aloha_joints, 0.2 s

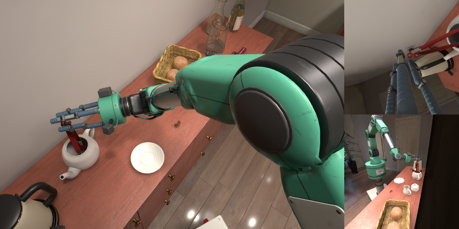R joints -4 -1 56 89 101 71 -80, 689 326 308, 27 95 -16, 37 -26 -89, 38. Torso joints 159. Camera 210 218 930, 47 -30 -83, -46 -89 6
[-0.077, -0.017, 0.980, 1.557, 1.767, 1.235, -1.396, 0.30, 0.159]

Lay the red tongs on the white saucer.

[-0.071, -0.073, 0.935, 1.584, 1.721, 1.222, -1.315, 0.12, 0.159]
